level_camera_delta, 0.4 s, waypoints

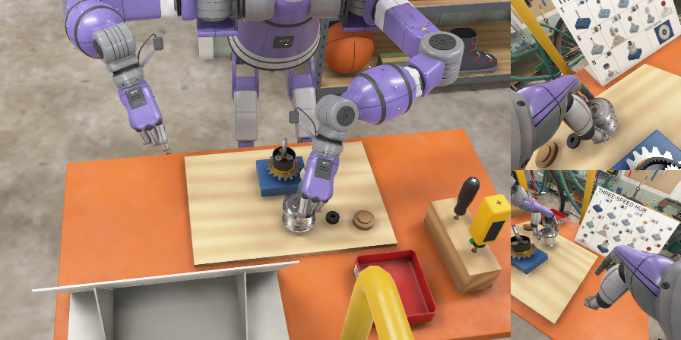R -173 962 937, 25 97 7, 27 0 -96, 34, tips 15 13 125, 15 81 126, 6 44 74, -10 40 66. L 121 1056 826, -23 97 0, 7 1 100, 43, tips 15 -6 124, 15 -85 125, 6 -43 68, -10 -40 60. Camera 1119, 2 75 66, 100 -2 0

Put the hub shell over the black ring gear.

R500500500500500500501t500500500i500500500m500500500r500500500 L496428515500500500485t501491500i501509500m500500496r500499498
